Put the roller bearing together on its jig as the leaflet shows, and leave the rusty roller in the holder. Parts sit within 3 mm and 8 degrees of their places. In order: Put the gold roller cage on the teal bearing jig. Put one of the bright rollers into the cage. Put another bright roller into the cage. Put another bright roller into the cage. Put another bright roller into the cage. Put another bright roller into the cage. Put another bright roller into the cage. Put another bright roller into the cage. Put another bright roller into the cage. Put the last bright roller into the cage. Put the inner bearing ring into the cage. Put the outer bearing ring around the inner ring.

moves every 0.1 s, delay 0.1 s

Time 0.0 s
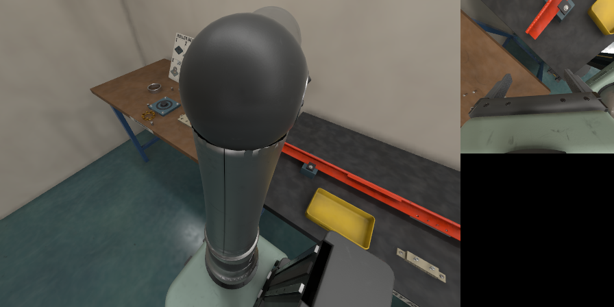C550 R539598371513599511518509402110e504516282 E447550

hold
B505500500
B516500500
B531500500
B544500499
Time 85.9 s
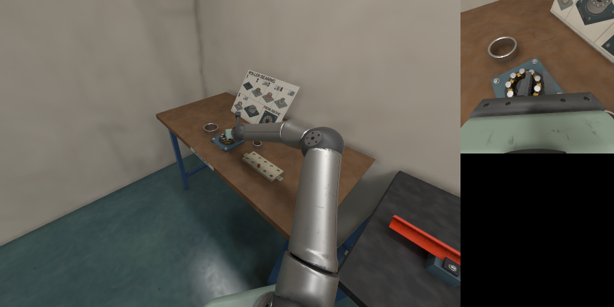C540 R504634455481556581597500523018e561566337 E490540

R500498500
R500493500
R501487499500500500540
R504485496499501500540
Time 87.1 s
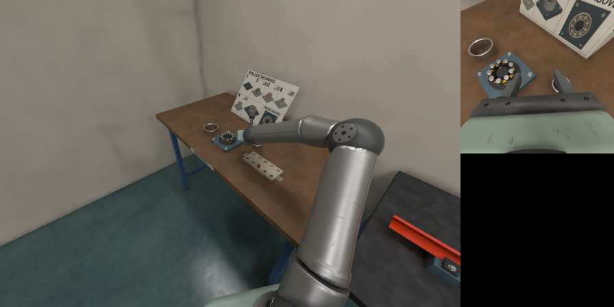C540 R528627436503558582600500497068e570550320 E490540

R524504482498508500500
R514507492499505500500
R506509500
R502508503
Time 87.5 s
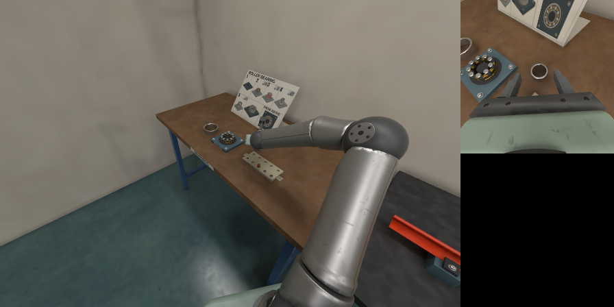C540 R536629430511559580599500486068e571549318 E490540

R501504502
hold
hold
hold
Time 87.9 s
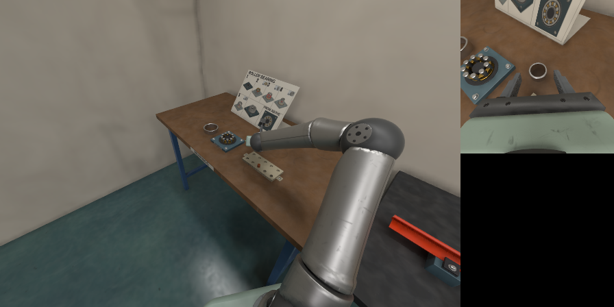C540 R537631430511559580599500486068e572549318 E490540

R501502507
R502504514
R503508519
R504510521
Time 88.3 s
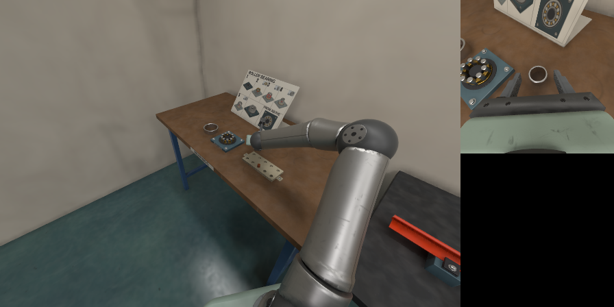C540 R538633436511559580599500486068e571553322 E490540

R503513515500501500500
R500512506
R500507501501500500500
hold
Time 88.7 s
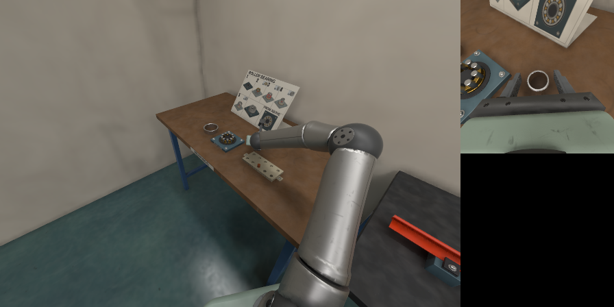C540 R538638440512559580599500485068e571557326 E490540

R500500499
R499499499500500500460
R500500500500500500460
R500500500500500500460
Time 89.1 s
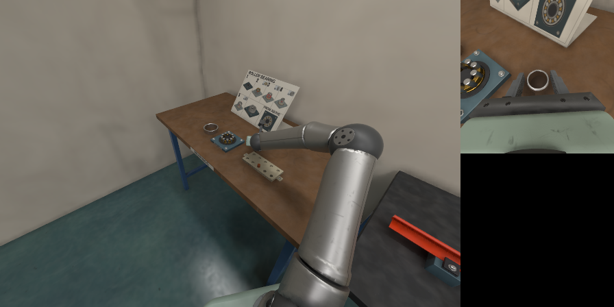C540 R538638440512559580599500486048e571557326 E490540

R500500500500500500490
R500499500500500500490
R500493500500500500490e501498497
R500484501e499493494
R499472501e494485490
